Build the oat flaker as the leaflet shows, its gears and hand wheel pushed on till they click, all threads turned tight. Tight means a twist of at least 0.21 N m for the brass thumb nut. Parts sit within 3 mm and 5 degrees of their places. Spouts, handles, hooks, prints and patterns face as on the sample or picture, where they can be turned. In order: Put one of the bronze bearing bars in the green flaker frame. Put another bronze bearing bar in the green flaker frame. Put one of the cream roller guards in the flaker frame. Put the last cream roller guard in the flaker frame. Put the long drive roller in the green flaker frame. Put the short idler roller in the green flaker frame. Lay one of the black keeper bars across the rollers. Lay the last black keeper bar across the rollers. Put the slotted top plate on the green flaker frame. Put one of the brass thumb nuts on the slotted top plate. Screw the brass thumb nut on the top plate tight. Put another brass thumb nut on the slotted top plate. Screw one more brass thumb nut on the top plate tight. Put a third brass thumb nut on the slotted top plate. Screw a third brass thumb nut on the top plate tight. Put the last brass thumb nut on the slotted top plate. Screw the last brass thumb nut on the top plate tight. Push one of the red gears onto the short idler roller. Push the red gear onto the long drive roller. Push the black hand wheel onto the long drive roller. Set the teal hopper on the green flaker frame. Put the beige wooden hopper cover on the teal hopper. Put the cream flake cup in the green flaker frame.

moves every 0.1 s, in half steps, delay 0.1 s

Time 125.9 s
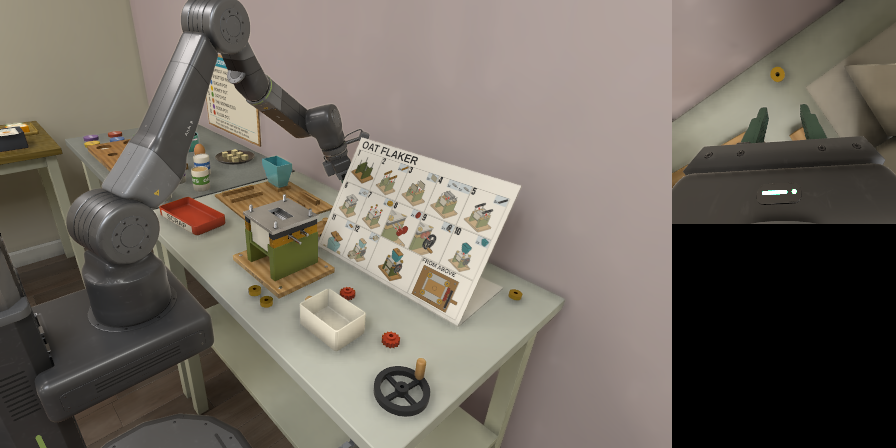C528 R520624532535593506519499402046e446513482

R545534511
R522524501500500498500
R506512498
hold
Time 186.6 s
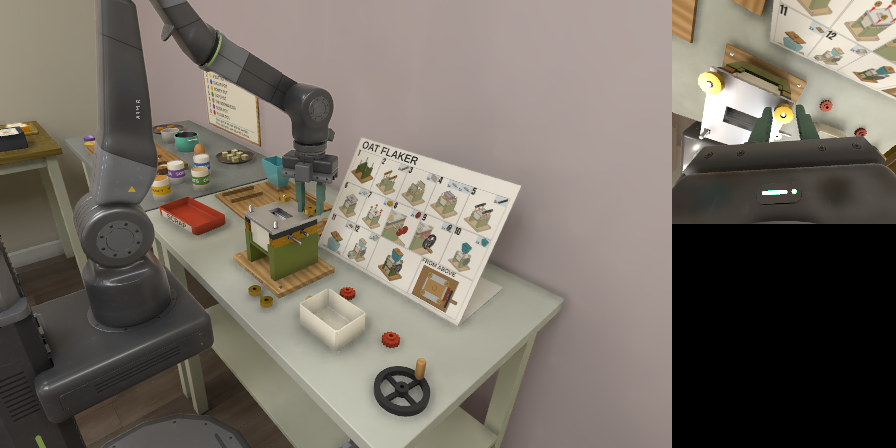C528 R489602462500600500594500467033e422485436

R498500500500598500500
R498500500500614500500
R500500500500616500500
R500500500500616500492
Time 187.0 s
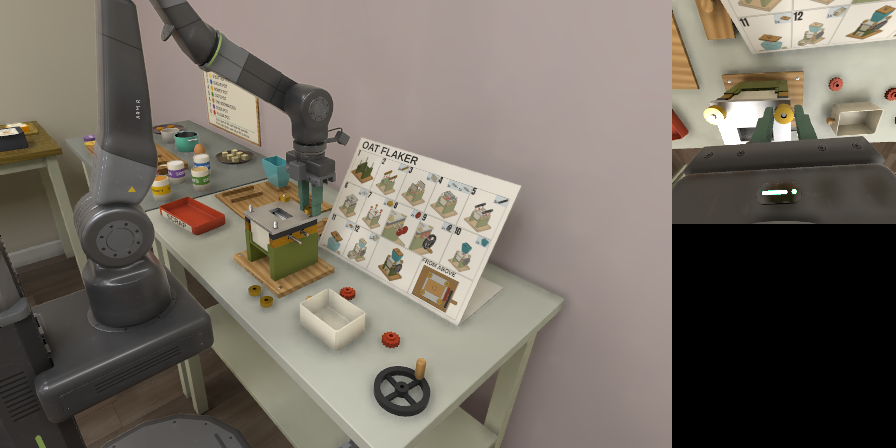C528 R489602462500600500551500414026e422485436

R500500500500616500500
R500500500500616500500
R500500500500616500504
R500500500500616500500
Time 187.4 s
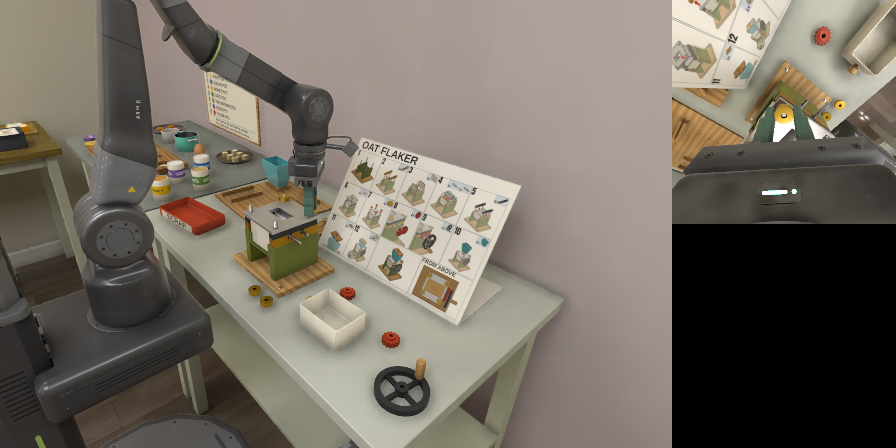C528 R489602462500600500465500406025e422485436

R500500500500616500500
R500500500500616500500
R500500500500616500500
R500500500500616500500
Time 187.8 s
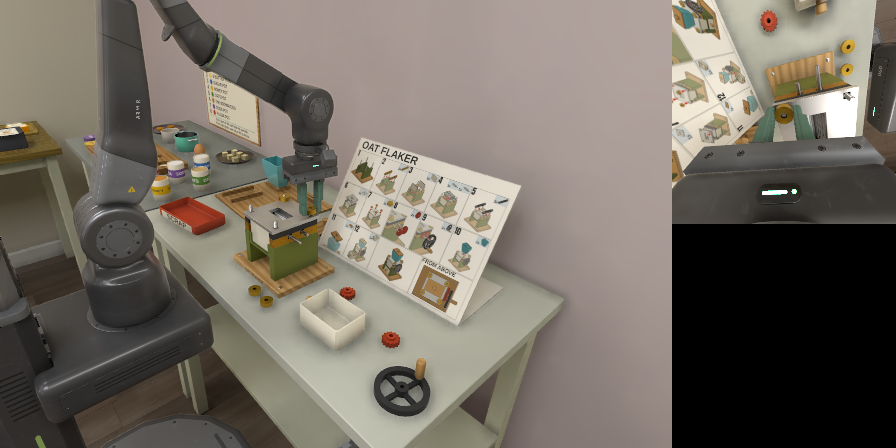C528 R489602462500600500405500468025e422485436

R500500500500616500500
R500500500500616500500
R500500500500598500510
R500500500500516500508
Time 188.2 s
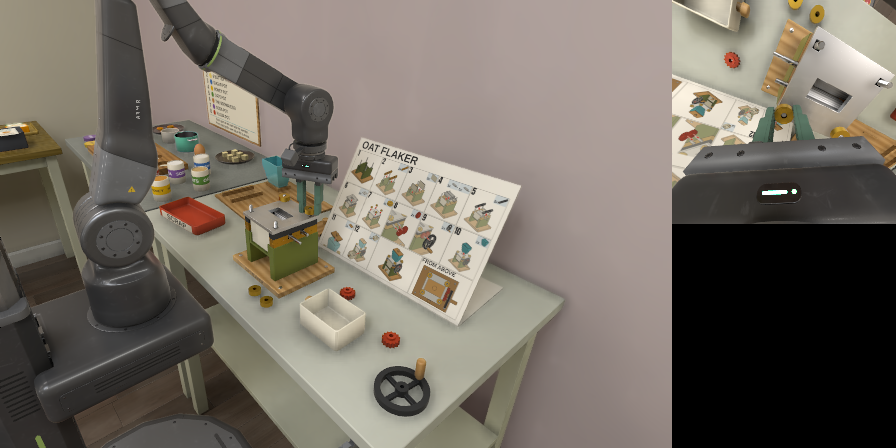C528 R489602462500600500414500551025e422485436

R500500500500430500500
R500500500500390500500
R498498500500382500500
R498498500500382500500
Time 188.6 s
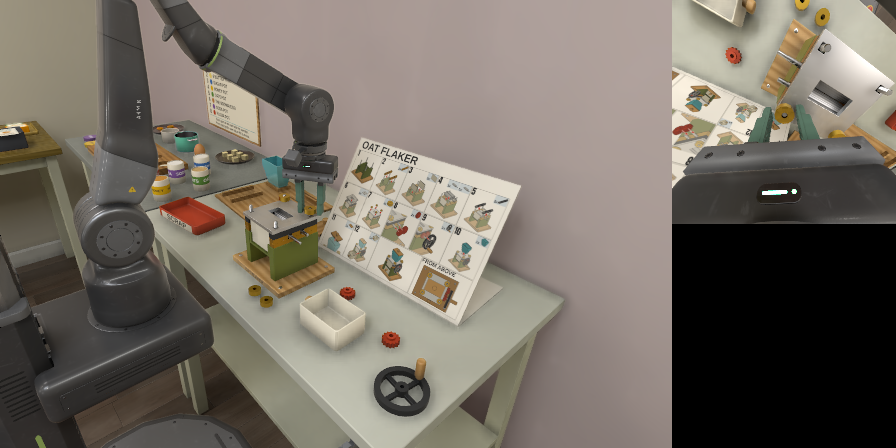C528 R489602462500600500400500503033e422485436

R498500498500382500500
R500500498500384500500
R500500500500384500500
R498500500500382500500
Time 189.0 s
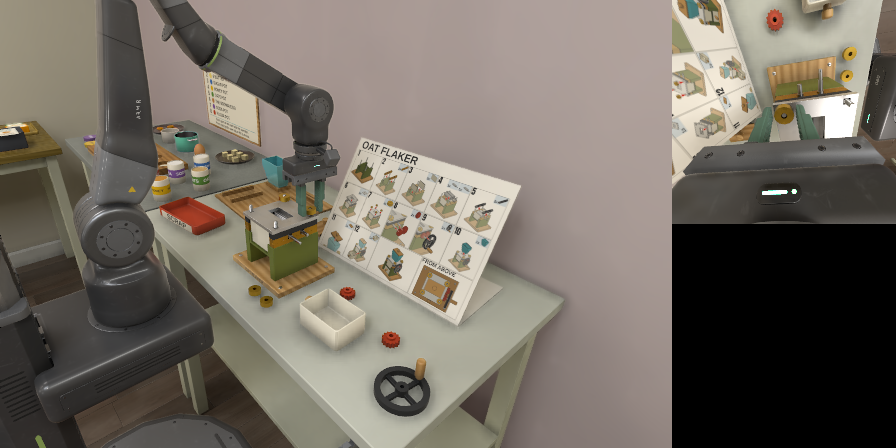C528 R489602462500600500435500424033e422485436

R498498500500382500500
R498498500500384500500
R500500500500384500500
R500500500500382500500
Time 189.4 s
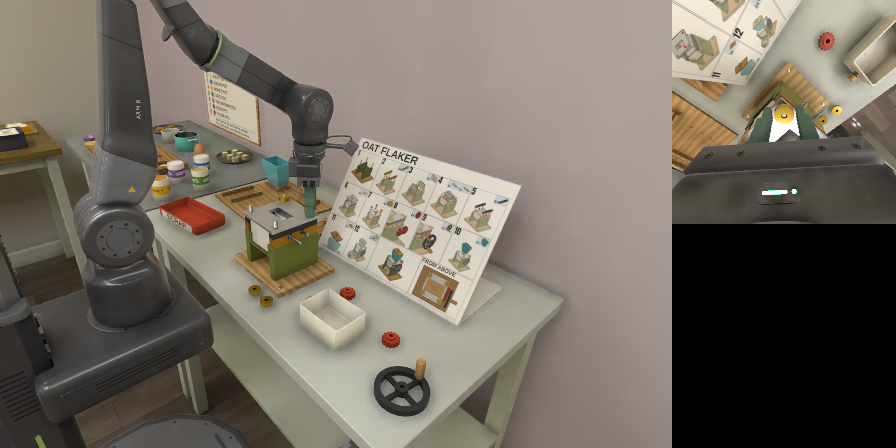C528 R489602462500600500519500402033e422485436

R498498500500382500500
R498498498500384500500
R498500498500384500500
R498500500500382500500
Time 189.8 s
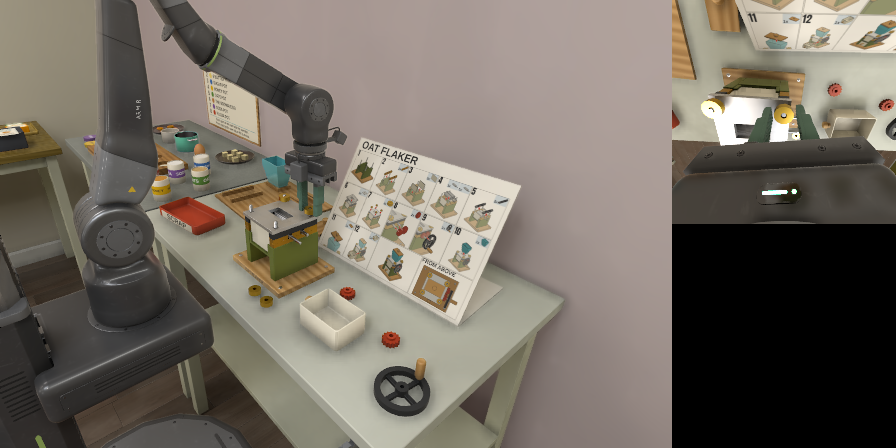C528 R489602462500600500588500453033e422485436

R498500500500382500500
R500498500500384498500
R500498500500384498500
R498500500500382500500
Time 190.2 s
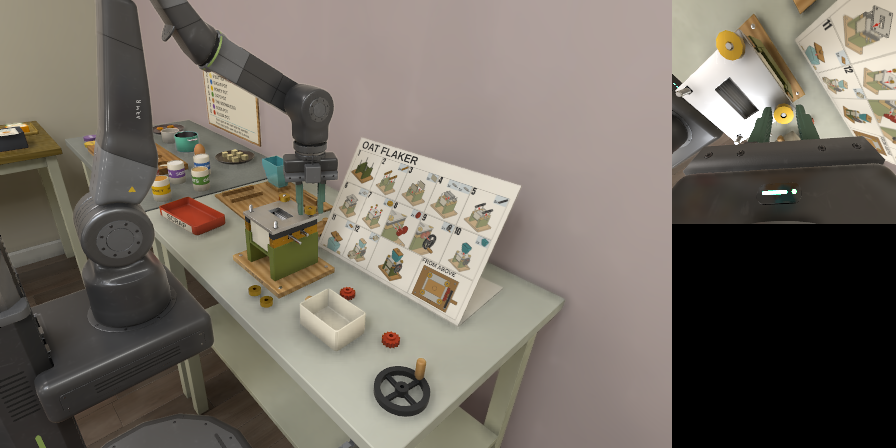C528 R489602462500600500592500540033e422485436

R498500500500382500500
R500500500500382500500
R498498498500384500500
R498498498500384500500
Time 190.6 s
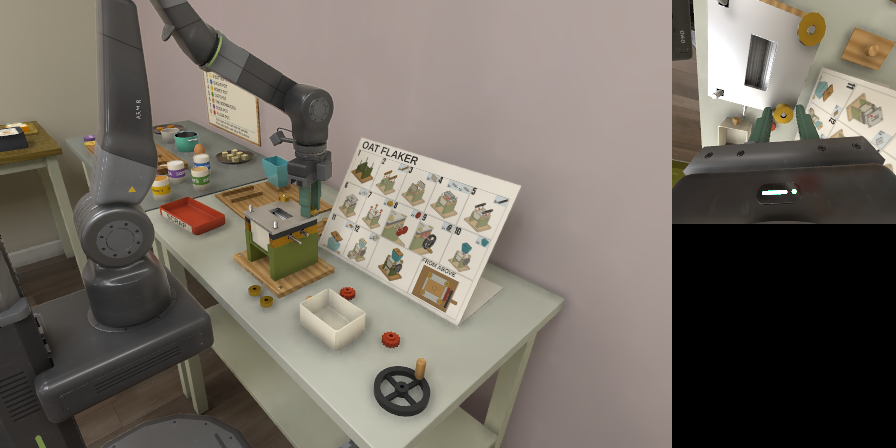C528 R489602462500600500526500597033e422485436

R498500500500398500488
R500500500500482500500
R500500500500572500500
R498500500500610500500
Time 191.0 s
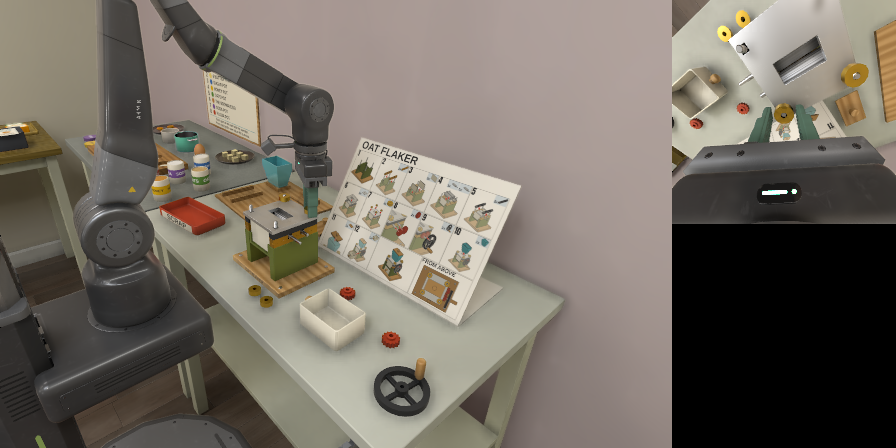C528 R489602462500600500489500599033e422485436

R498500500500616500500
R498500500500616500491
R498500500500618500500
R498500500500618500500
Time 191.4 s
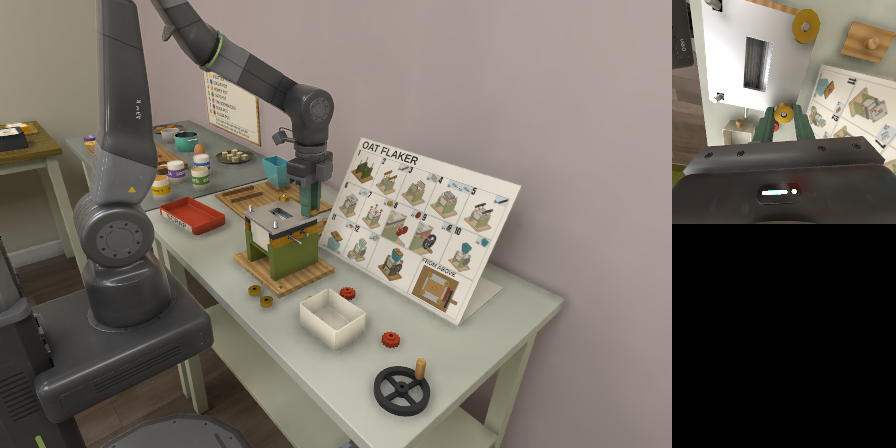C528 R489602462500600500570500571026e422485436

R500500500500618500500
R500500502500618500500
R500500502500616500500
R500500502500616500500
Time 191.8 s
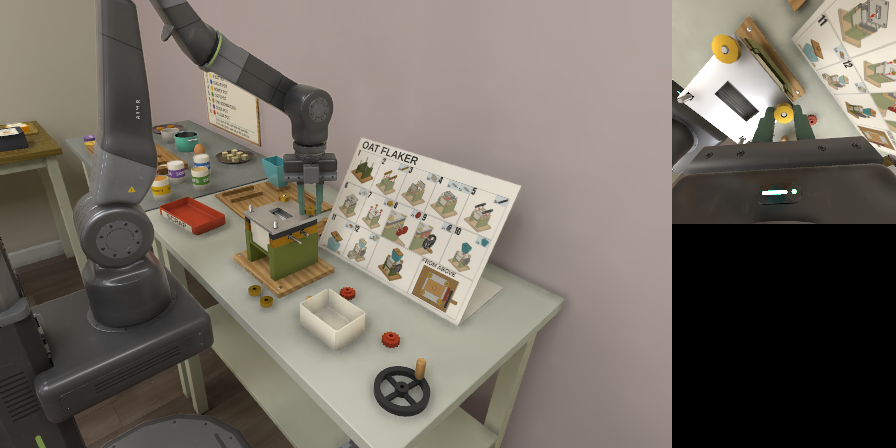C528 R489602462500600500599500489026e422485436

R500500502500618500500
R502500502500618500500
R502500500500618500500
R502500500500616498500
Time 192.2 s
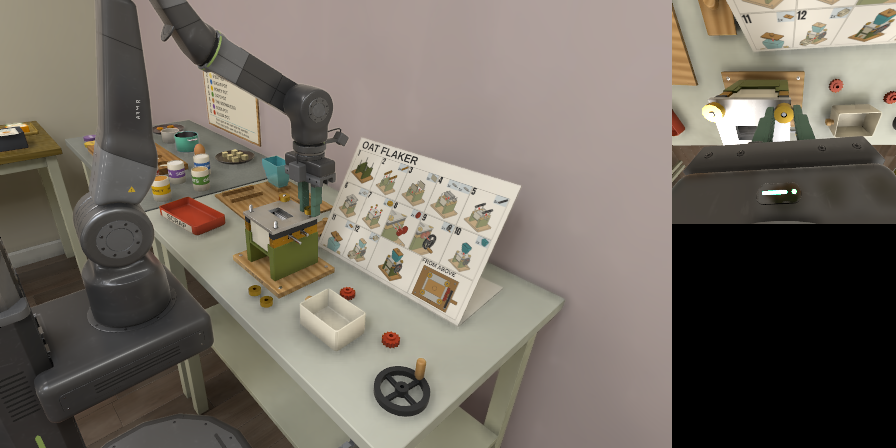C528 R488602462500600500554500416026e422485436

R502500500500616498500
R502500500500618500500
R502500500500618500500
R502500500500618500500
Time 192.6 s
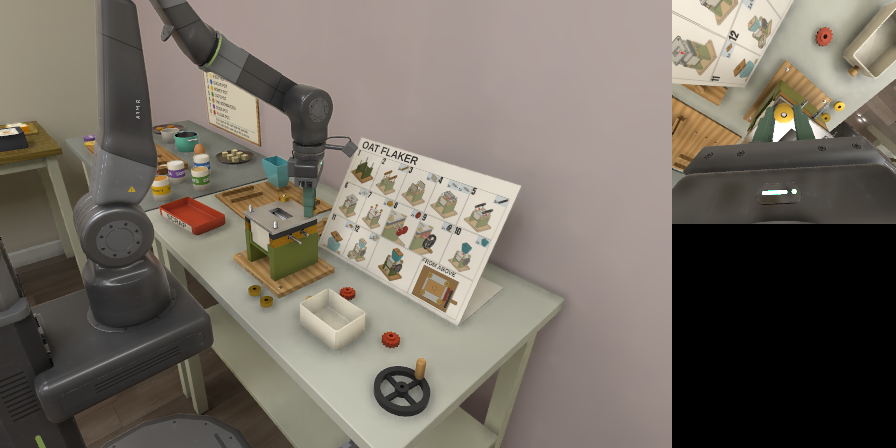C528 R488602462500600500468500405026e422485436

R502500498500616500500
R502500498498616500500
R502500498498618500500
R500500498500618500500
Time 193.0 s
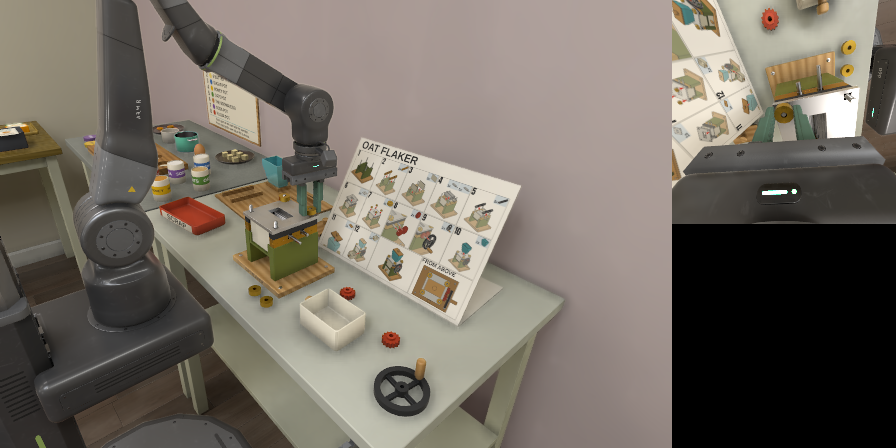C528 R489602462499600500406499466026e422485436

R500500498500618500500
R500500498500618500500
R500500498500608500500
R500500498500566500500
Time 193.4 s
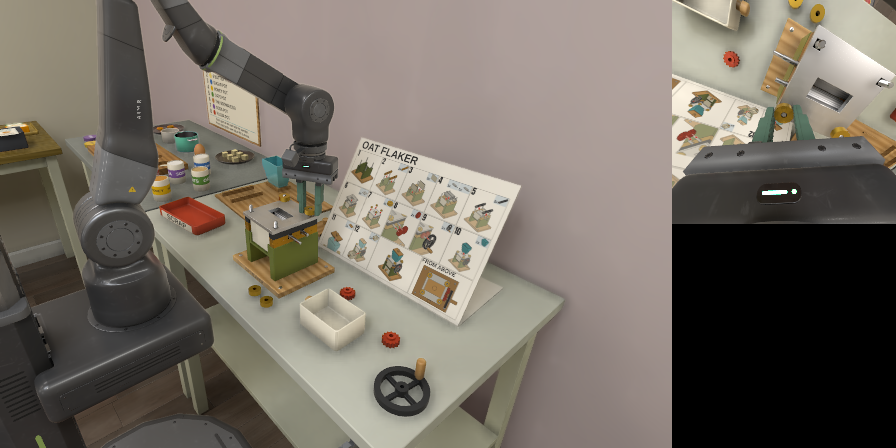C528 R489602462500600500414499552026e422485436

R498498498500524500500
hold
hold
R498498498500450500510
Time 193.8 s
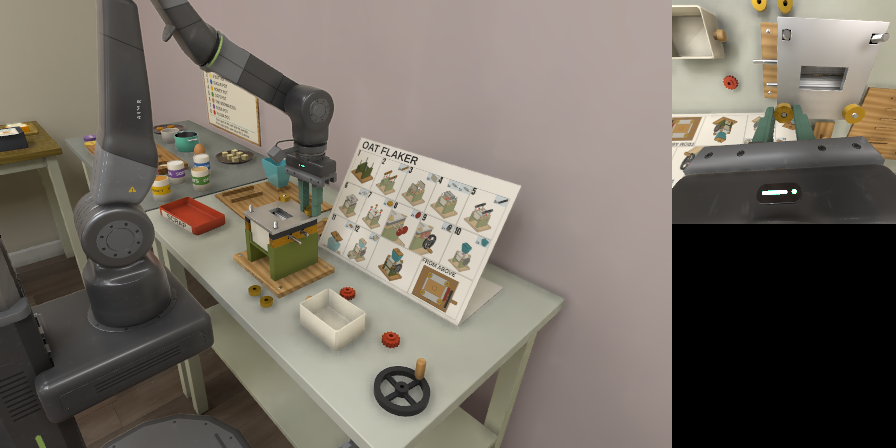C528 R489602462500600500426500568026e422485436

R498498498500400500508
R500500498500384500500
R500500498500382500500
R500500500500382500500
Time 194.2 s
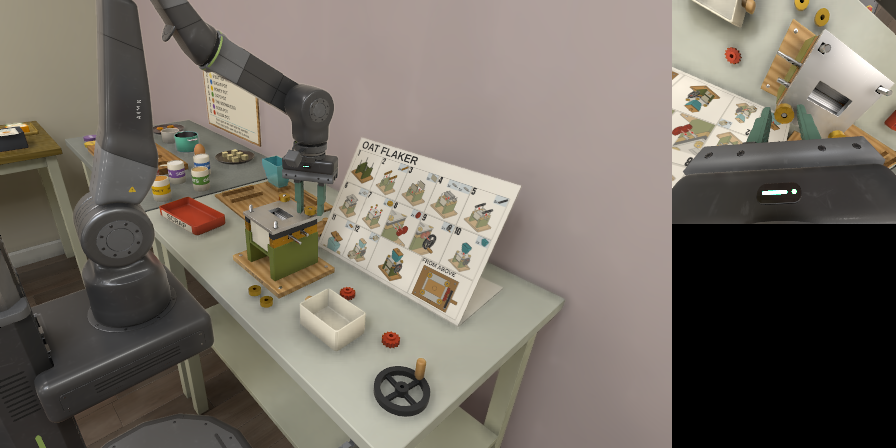C528 R489602462499600500400499504036e422485436

R498498500500382500500
R498498500500384500500
R498500500500384500500
R498500500500382500500
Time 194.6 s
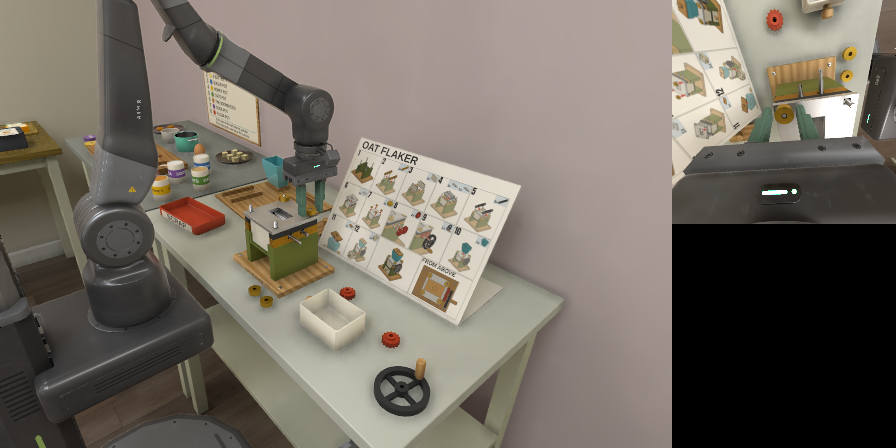C528 R489602462500600500435500424034e422485436

R500500500500382500500
R500498500500384500500
R498498500500384500500
R498498500500382500500
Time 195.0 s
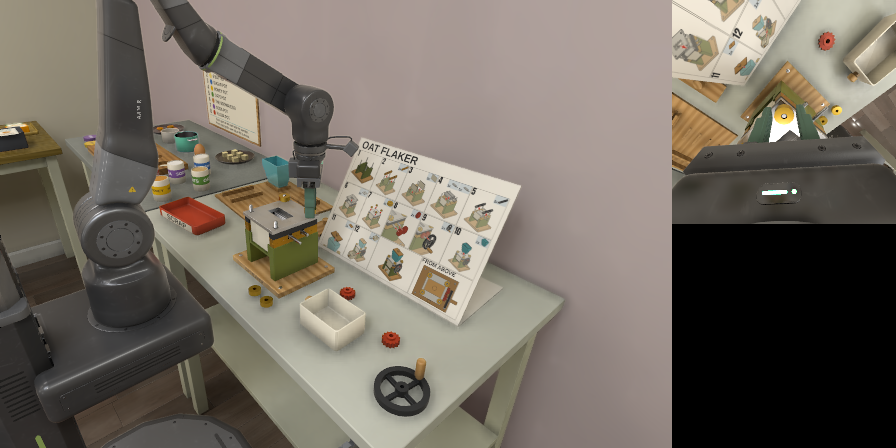C528 R489602462500600500518500402034e422485436

R498500500500382500500
R500500500500382500500
R500500498500384500500
R498500498500384500500
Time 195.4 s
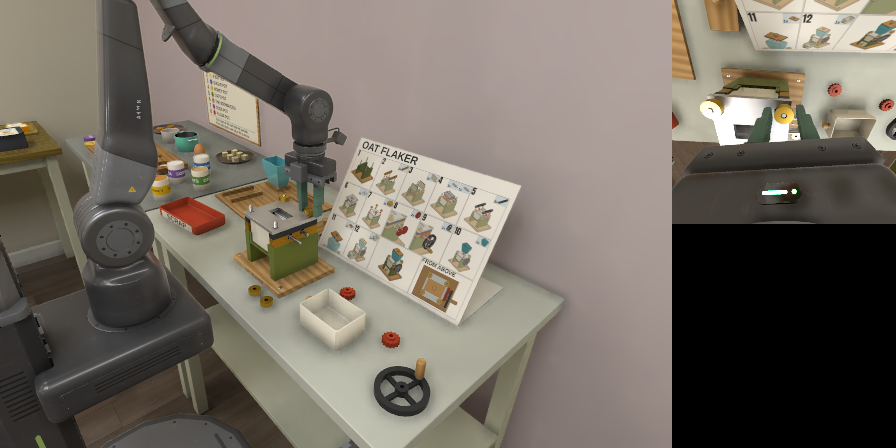C528 R489602462500600500589500454034e422485436

R498498500500382500500
R498498500500382500500
R498500500500384500500
R498500500500384500500
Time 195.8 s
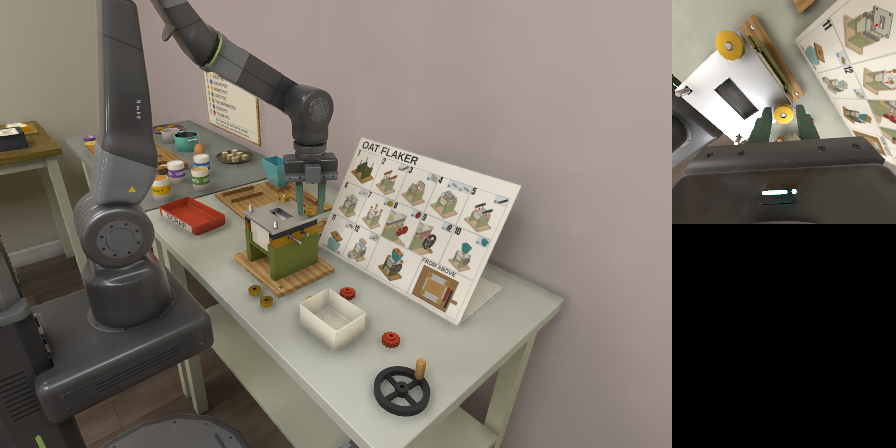C528 R489602462500600500592500540034e422485436

R500498500500382500500
R500498500500382500500
R498500500500384500500
R498500500500384500500
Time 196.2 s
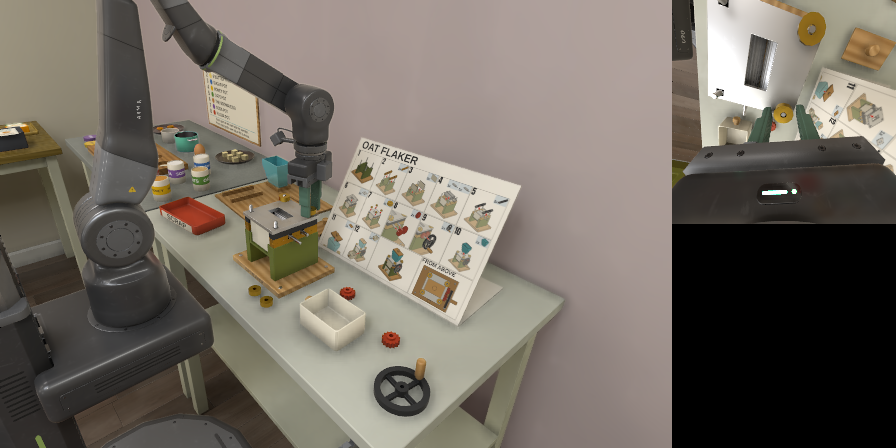C528 R489602462500600500526500597034e422485436

R498500498502398500487
R500500498502482500500
R500498500500572500500
R498498500500610500500
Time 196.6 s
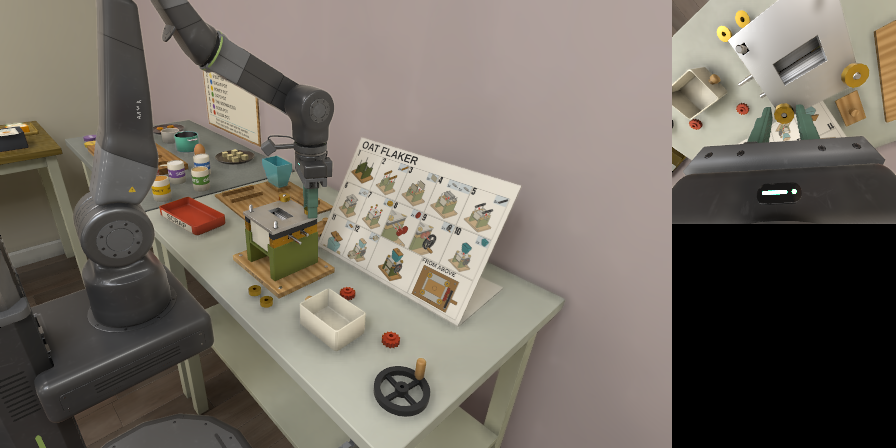C528 R489602462499600500489499599027e422485436

R498498500500616500500
R498498500500618500500
R498498500500618500500
R500498500500618500490
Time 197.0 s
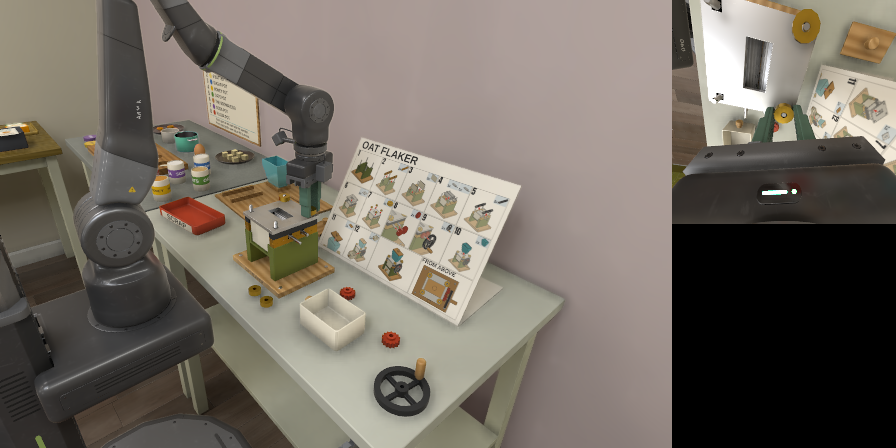C528 R489602462500600501570500571027e422485436

R500498500500616500500
R500498500500616500500
R500498502500618500500
R500498502500618500500
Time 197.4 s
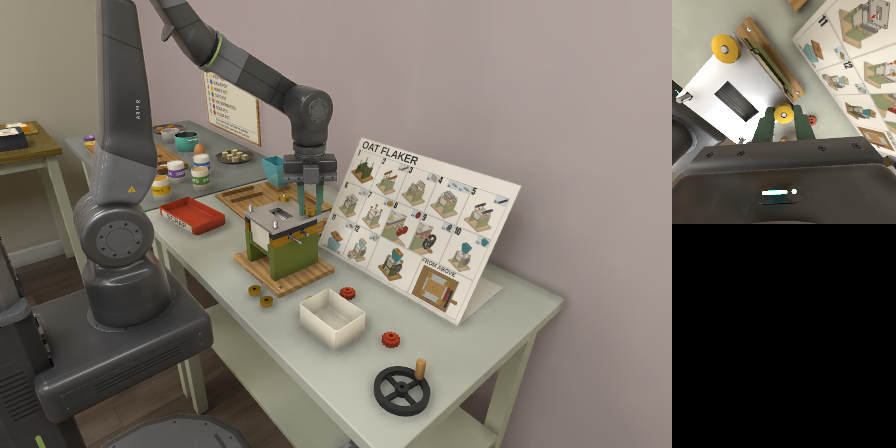C528 R489603462500600500599500490026e422485436

R500498502500618500500
R500498500500618500500
R502498500500616500500
R502498500500616500500
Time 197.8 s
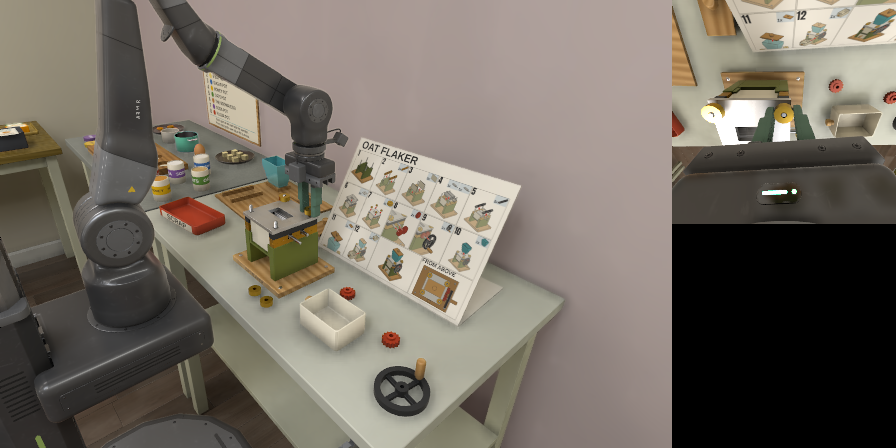C528 R489603462500600500554500416026e422485436

R502498500500618500500
R502498500500618500500
R502498500500616498500
R502498500500616498500
